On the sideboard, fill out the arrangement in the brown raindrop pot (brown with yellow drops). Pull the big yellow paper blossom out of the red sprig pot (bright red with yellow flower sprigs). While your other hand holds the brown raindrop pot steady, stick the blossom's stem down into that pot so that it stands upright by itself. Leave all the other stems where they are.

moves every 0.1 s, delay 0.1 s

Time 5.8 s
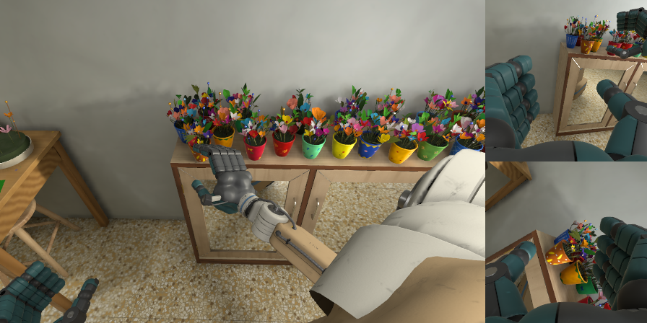C544 R469641389436506577540417539097t500437681i543560684m514560684r486560684l457560684e565626276 L395659311524503597596484477098t500563681i543440684m514440684r486440684l457440684e434629192

R497493518480521518500
R498495513479522519500
R497496508479522519500
R497498502480521519500
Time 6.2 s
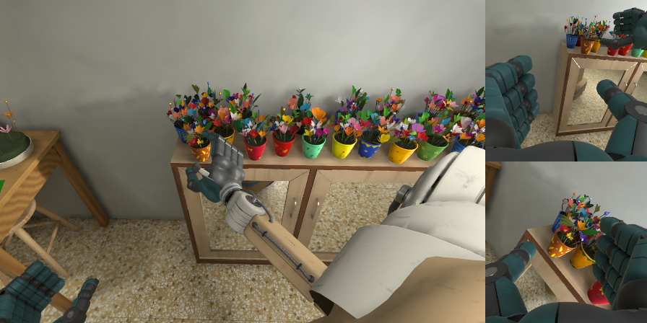C544 R469639398461519590575449543097t500437681i543560684m514560684r486560684l457560684e548629277 L395659311524503597596484477098t500563681i543440684m514440684r486440684l457440684e434629192

R496500497481520518500
R495501493482518516500
R495501491484516514500
R495501490486513512500
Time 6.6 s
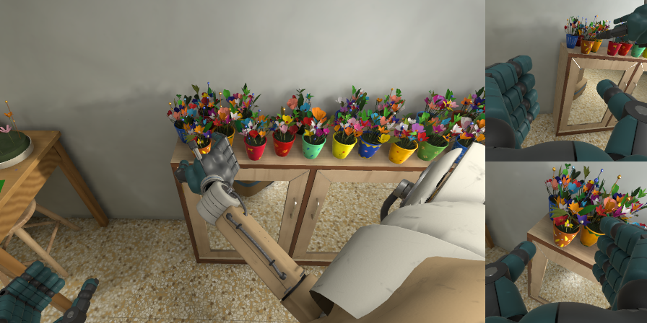C544 R467640397479537591594483529097t500437681i543560684m514560684r486560684l457560684e536630278 L395659311524503597596484477098t500563681i543440684m514440684r486440684l457440684e434629192

R495500490489510509500
R497500492492508507500
R499499495496505504500
hold
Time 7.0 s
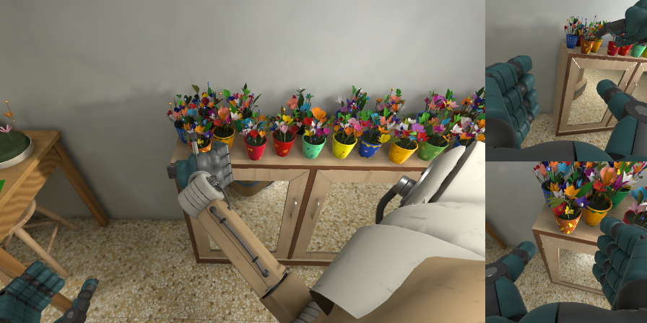C544 R466642394486548587599500516097t500437681i543560684m514560684r486560684l457560684e530630278 L395659311524503597596484477098t500563681i543440684m514440684r486440684l457440684e434629192

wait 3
R500499499
R501499499
R501499499
hold
hold
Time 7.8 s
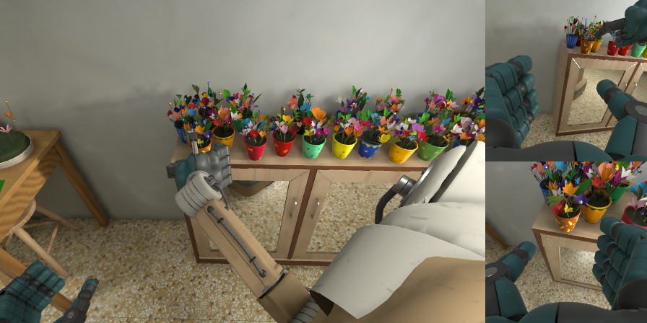C544 R465642394487548587599500515097t500437681i543560684m514560684r486560684l457560684e530630278 L395659311524503597596484477098t500563681i543440684m514440684r486440684l457440684e434629192

R497504509500503500500
R492510519500506500500
R487514530500509500500
R485517534500511500500
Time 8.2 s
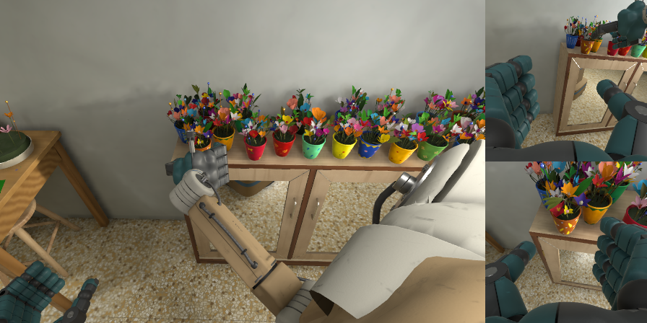C544 R463645400492548587600500510097t500437681i543560684m514560684r486560684l457560684e527629283 L395659311524503597596484477098t500563681i543440684m514440684r486440684l457440684e434629192

R487515530500510500500
R491510521500507500500
R496503510500504501500
hold
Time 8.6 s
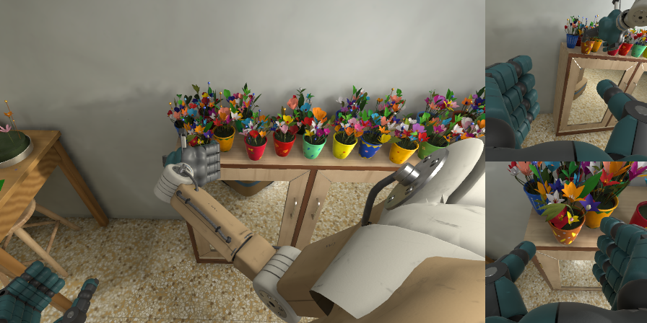C544 R458652411503548587600500497097t500437681i543560684m514560684r486560684l457560684e518624296 L396659311524503597596484477098t500563681i543440684m514440684r486440684l457440684e435629191

hold
hold
hold
hold
hold
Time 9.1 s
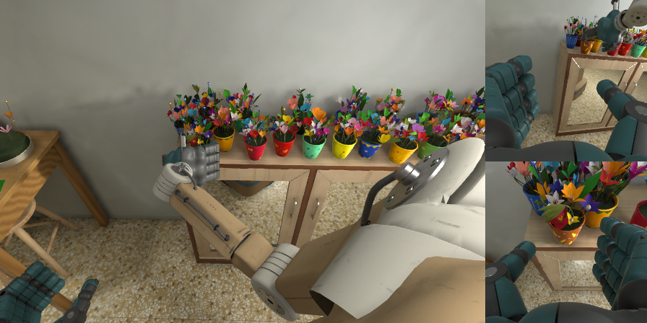C544 R458652412503549587600500496097t500437681i543560684m514560684r486560684l457560684e517624298 L396659311524503597596484477098t500563681i543440684m514440684r486440684l457440684e434629191

R500498499
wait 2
R500501507
R500504515500500499500
R501507522
